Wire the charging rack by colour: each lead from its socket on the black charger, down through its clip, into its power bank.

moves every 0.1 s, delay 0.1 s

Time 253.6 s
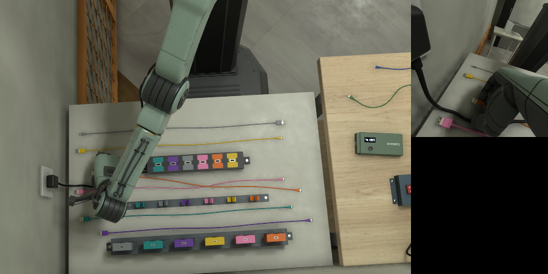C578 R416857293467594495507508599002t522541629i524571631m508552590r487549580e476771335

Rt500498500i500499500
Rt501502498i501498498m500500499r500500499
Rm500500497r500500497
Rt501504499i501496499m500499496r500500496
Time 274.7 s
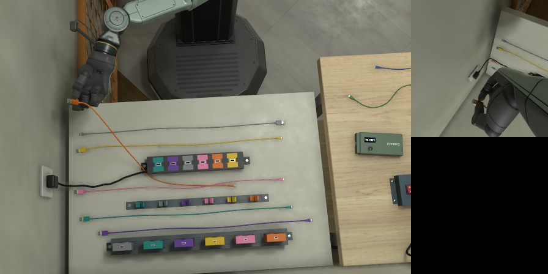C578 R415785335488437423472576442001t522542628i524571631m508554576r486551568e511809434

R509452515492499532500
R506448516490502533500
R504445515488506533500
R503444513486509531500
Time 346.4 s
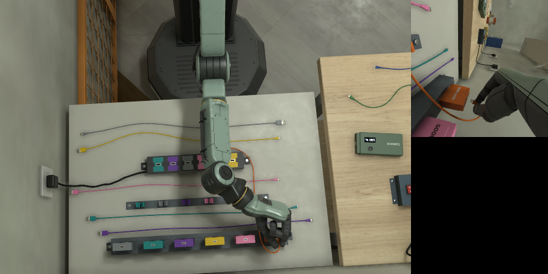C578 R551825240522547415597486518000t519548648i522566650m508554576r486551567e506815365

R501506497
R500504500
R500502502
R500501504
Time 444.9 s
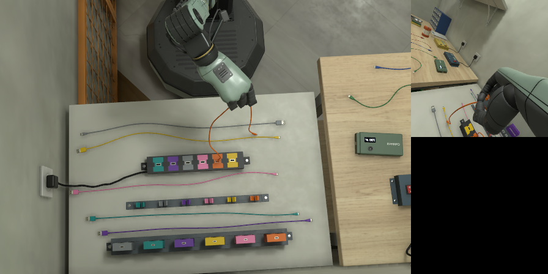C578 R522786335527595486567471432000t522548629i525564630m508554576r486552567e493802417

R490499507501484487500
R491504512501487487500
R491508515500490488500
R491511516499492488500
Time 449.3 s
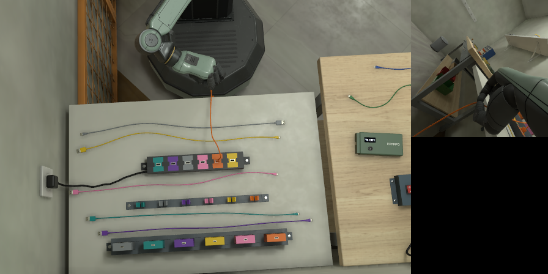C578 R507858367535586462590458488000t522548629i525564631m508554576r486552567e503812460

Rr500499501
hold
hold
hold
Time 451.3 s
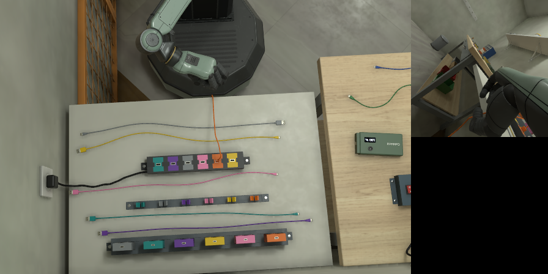C578 R507859367534586462590459487014t522532629i523580630m508552589r486549579e503812460

R497494503
R496490504
R495486506
R494481509
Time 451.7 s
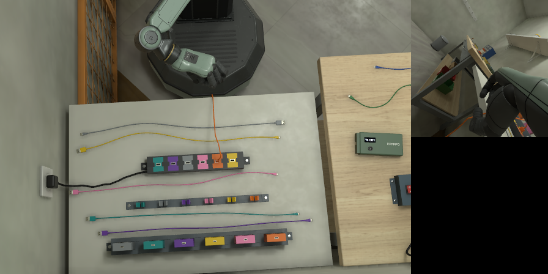C578 R505855368534586462590459487014t522532629i523580630m508552589r486549579e503812461

R493476511
R493474512
R494476511
R496483508
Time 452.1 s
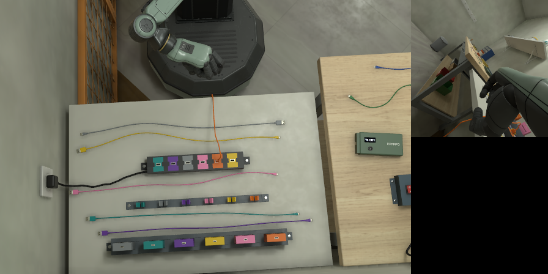C578 R502843374534586462590459487014t522532629i523580630m508552589r486549579e505812463

R498491504
hold
R500499500
R500500500
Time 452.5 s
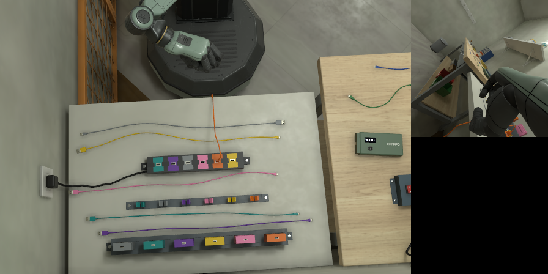C578 R501841375534586462590459487014t522532629i523580630m508552589r486549579e505812463

hold
hold
hold
hold
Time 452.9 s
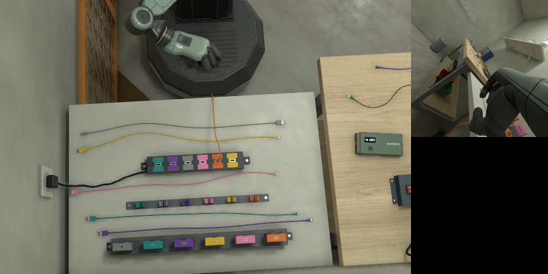C578 R501841375534586462590459487014t522532629i523580630m508552589r486549579e505812463

hold
hold
hold
hold
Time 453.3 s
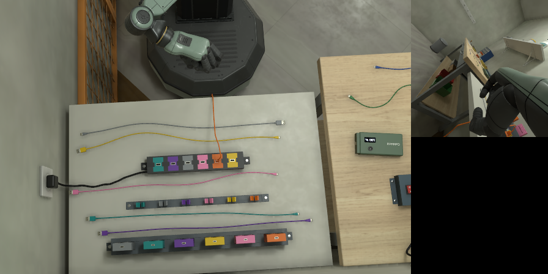C578 R501841375534586462590459487014t522532629i523580630m508552589r486549579e505812463

hold
hold
hold
R500505502503500502500
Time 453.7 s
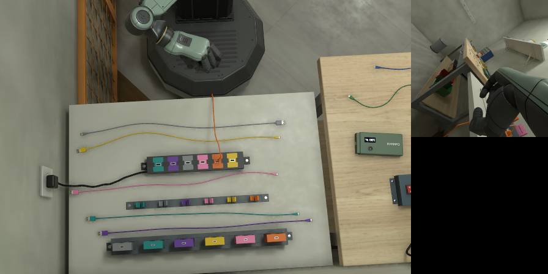C578 R501841375534586462590459487014t522532629i523580630m508552589r486549579e505812463

R500512505507500505500
R501521509514501508500
R503530512519502511500
R507536513522503514500
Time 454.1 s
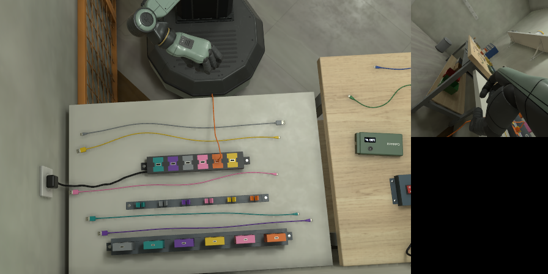C578 R501849378525594476593470481014t522532629i523580630m508552589r486549579e505812464

R510539514523503516500
R512540515522503518500
R514540516520503520500
R515538516516503521500
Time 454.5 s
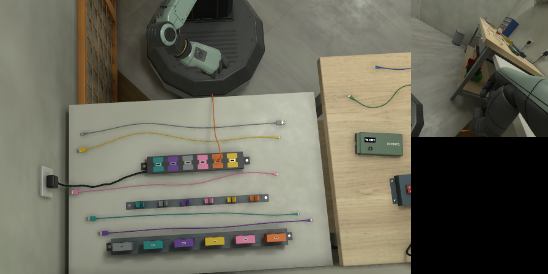C578 R505867386500600510596503471014t522532629i523580630m508552589r486549579e504811465

R514535515513503521500
R512534515510503521500
R510532514506502521500
R509531515504502522500
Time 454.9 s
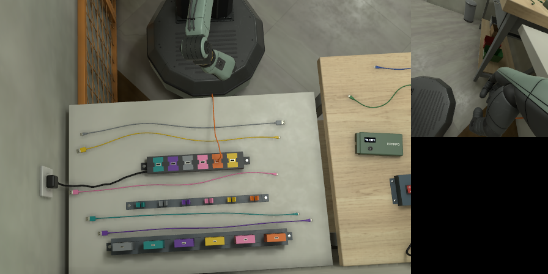C578 R510884395465588531585544472014t522532629i523580630m508552589r486549579e502811466

R508530514502502522500
R506527512500502520500
R504519508498501515500
R502511505498500509500
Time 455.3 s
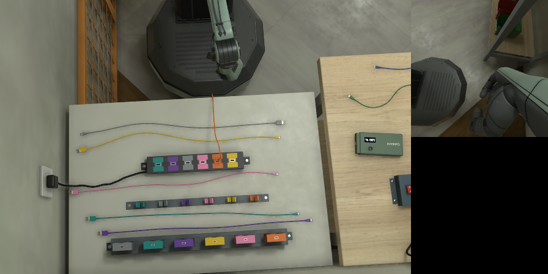C578 R511894400442574534568567471014t522532629i523580630m508552589r486549579e500811465

hold
R500501501499500500500
hold
R500500500500500500500
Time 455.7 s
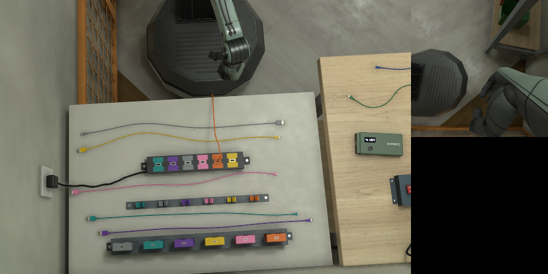C578 R511896401438571532565570470014t522532629i523580630m508552589r486549579e500811466

Ri500501501
Rt501496507i499507509
Rt500482517i496522518
Rt502466519i497536517
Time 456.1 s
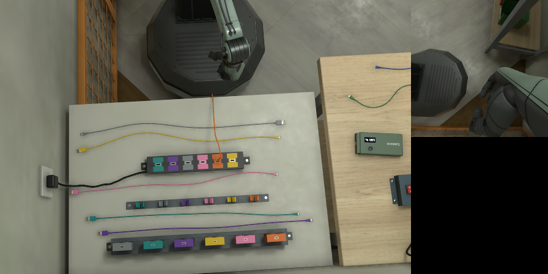C578 R511896400438571533565570470019t522530633i522585637m508552589r486549579e500811466

Rt499464512i499532509
Rt498472503i500522500
Rt496486499
hold
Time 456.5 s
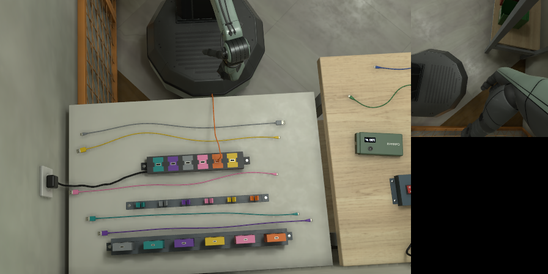C578 R511896400438571533565570470078t521490648i520623649m508552589r486549579e500811466

hold
B502500500
B511500500
R500500500 B524500500
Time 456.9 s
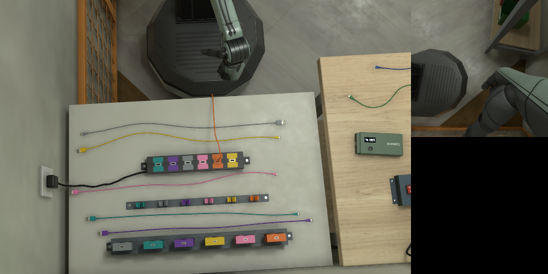C578 R511896399438572532565570469081t519487648i519623649m508552589r486549579e500811464

B533500500
B532500499
B523500499
hold
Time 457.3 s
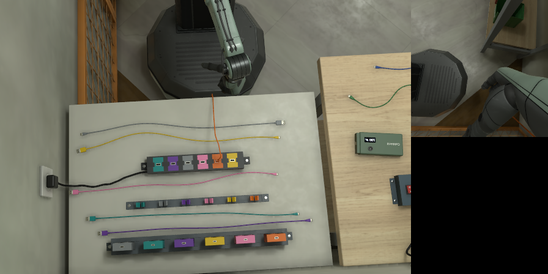C578 R512897384438571533565570470081t519487648i519623649m508552589r486549579e501811451

hold
hold
hold
hold
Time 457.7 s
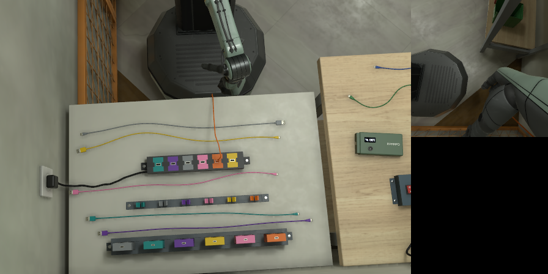C578 R512896386438571533565570469081t519487648i519623649m508552589r486549579e501811451

hold
hold
hold
hold
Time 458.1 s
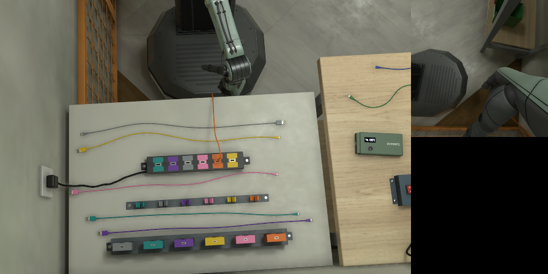C578 R512896386438571533565570469081t519487648i519623649m508552589r486549579e501811451

hold
hold
hold
R500502501
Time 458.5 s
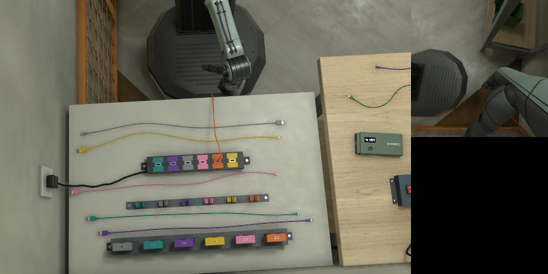C578 R512896386438571533565570470081t519487648i519623649m508552589r486549579e501811451

R500507500e500507500
R500513499e500515500
R500518500e500520500
R500522500e500521500
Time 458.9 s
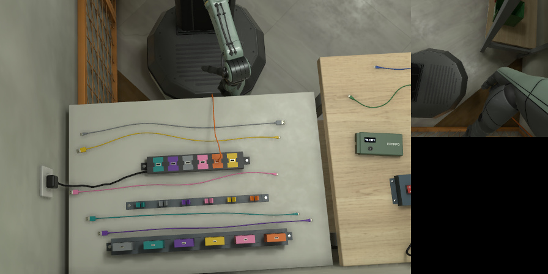C578 R512902386438571533565570470081t519487648i519623649m508552589r486549579e501817451

R500526500e500521499
R500524500e500521499
R500522500e500521500
R500521500e500521500
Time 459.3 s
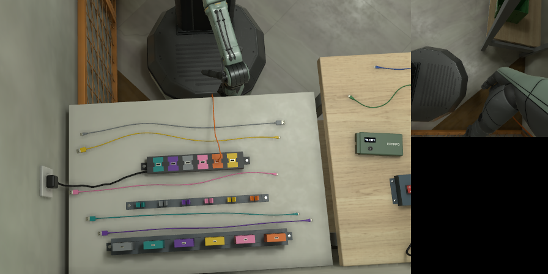C578 R512913386438571533565570470081t519487648i519623649m508552589r486549579e501826450

R500521500e500521500
R500520500e500521500
R500520500e500520500
R500519500e500520501
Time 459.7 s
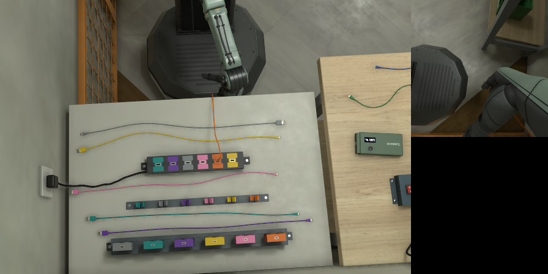C578 R512922386438571533565570470081t519487648i519623649m508552589r486549579e501836450

R500520500e500520500
R500520500e500520500
R500520500e500520500
R500520500e500520500
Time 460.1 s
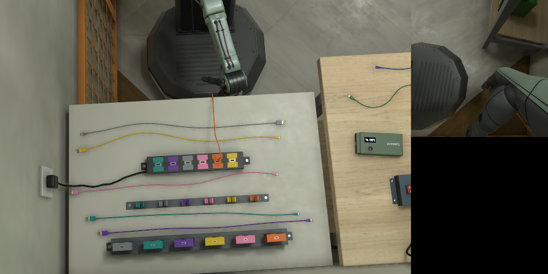C578 R512932386438571533565570470081t519487648i519623649m508552589r486549579e501845450

R500519500e500520500
R500519500e500520500
R500517500e500520501
R500513500e499519502
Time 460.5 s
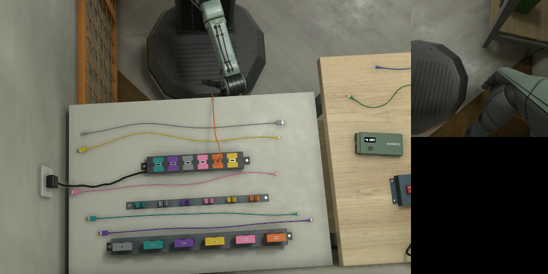C578 R512939386438571533565570470081t519487648i519623649m508552589r486549579e501853450

R500507500e499512502
hold
hold
hold
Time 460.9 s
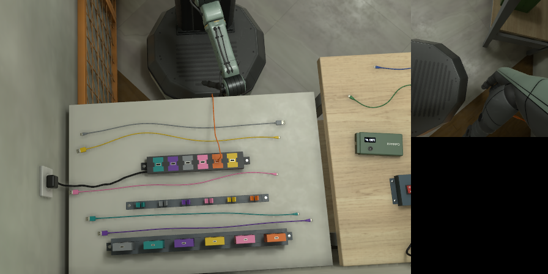C578 R512941386438571533565570469081t519487648i519623649m508552589r486549579e501857451

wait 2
Rt500504501i500499500
R500502501500501502500t500508501i500496501
R500505503499502504500t500510501i500493501
R499507504498505507500t500511500i500493500
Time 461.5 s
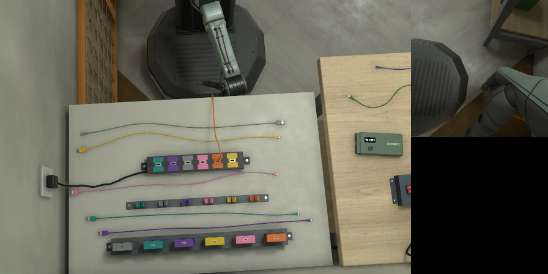C578 R512942386436570533562572468070t520495649i520615651m508552589r486549579e501857451

R499507505498508509500t500510500i500494499
R499502503498510508500t500511500
R499497501498512507500t500511500i500496499
R500493498497512506500t500511500i500493500
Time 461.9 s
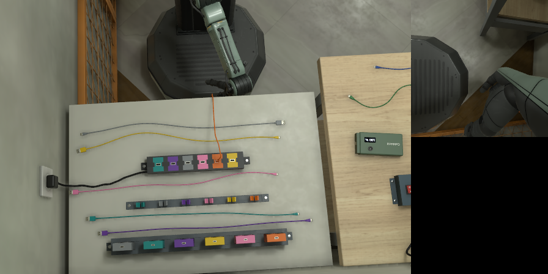C578 R511943388434562541547578458053t520508649i520609650m508552589r486549579e501857449

R503490495495511506500t500510500i500491500
R505488493493509508500t500510500i500489500
R507488492491506509500t500509500i500490500
R508489491489504509500t500509500i500490500
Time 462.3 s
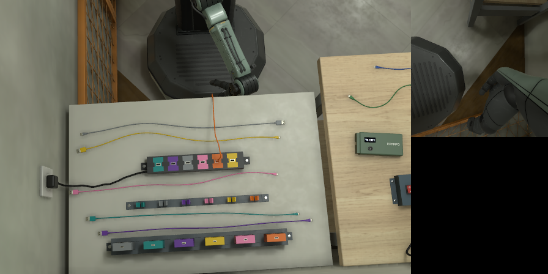C578 R514937385432559543529576442033t520521649i520595650m508552589r486549579e501857448

R508491490488502509500t500509500i500490500
R509492491488500509500t500509500i500489500
R509493491488499508500t500504500i500496500
R509493491487499508500t500503499i500494499
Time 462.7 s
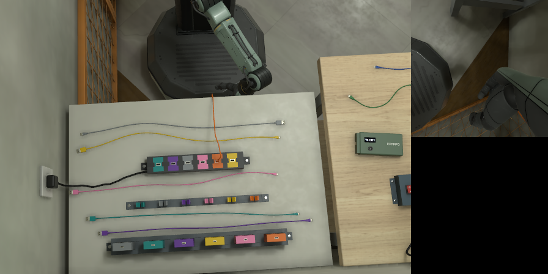C578 R517933380425557532519567428019t519530649i520585650m508552589r486549579e501857447

R509493490486499507500t500499500i500497500
R508492490487499506500t500502500i500495500
R508492490487499506500t500504499i500495499m500500499r500500499
R507492490486499506500t500501500i500498500m500500501r500500501
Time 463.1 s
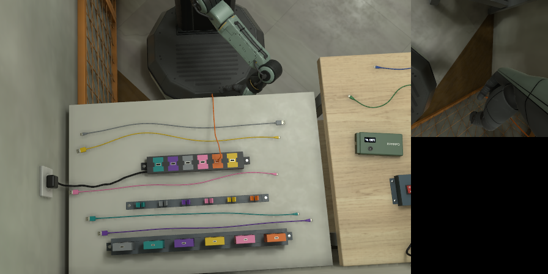C578 R521930375419555520514552416014t520533648i520579650m508552589r486549579e502857446

R507491490486499506500t500501500i500498500m500500501
R506490490486499506500t500505499i501493499m500500499r500500499
R505490490486500506500t500500501i500499500m500501500r501500500
R503490490486500505500t500499500i500502500r501500500
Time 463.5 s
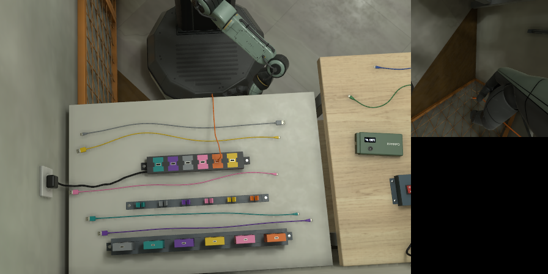C578 R523925370414550508511533406011t520534648i521577650m508552589r487548579e503857444

R502489490486500505500r500500501
R501488490486501506500t500499500
R500488490486502506500
R499488491486501505500
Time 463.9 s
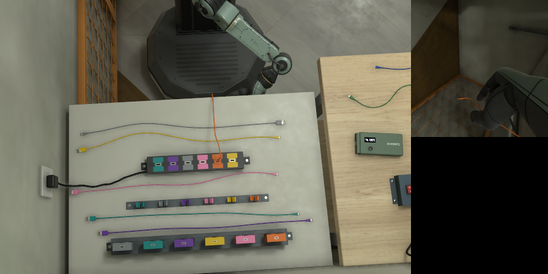C578 R523919365410544499507512401015t519532649i521580650m508553589r487549580e505857443

R499488492487501504500
R499491494491501503500
R499494495494501502500
hold
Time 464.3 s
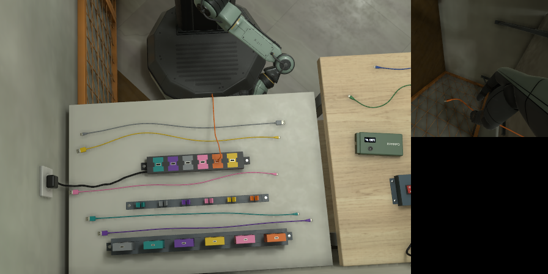C578 R522916362408540495506500400015t519532649i521580650m508553590r487549580e506857442

hold
R500500500500500501500
hold
hold
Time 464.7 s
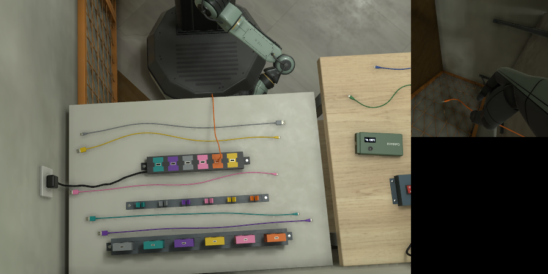C578 R522915362408539495506500400015t519532649i521580650m508553590r487549580e507857442

B499500500
B491500500
B478500500
B468500500
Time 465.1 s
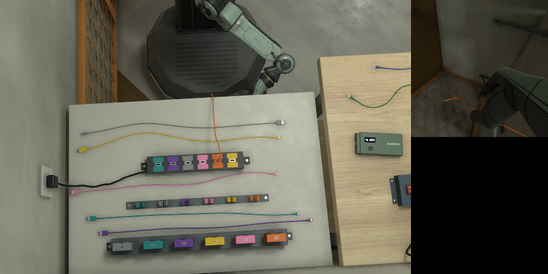C578 R522916366408539495505500400015t519532649i521580650m508553590r487549580e507857446

B466500500
R500499501 B474500500
B488500500
hold
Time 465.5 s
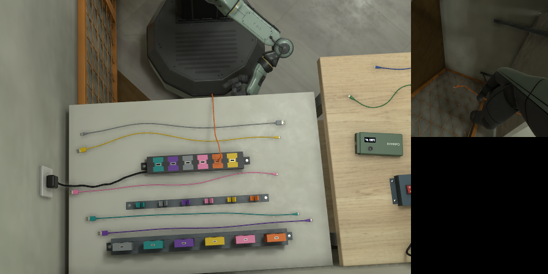C578 R521915378408539495506499400015t519532649i521580650m508553590r487549580e506857457

hold
hold
hold
hold
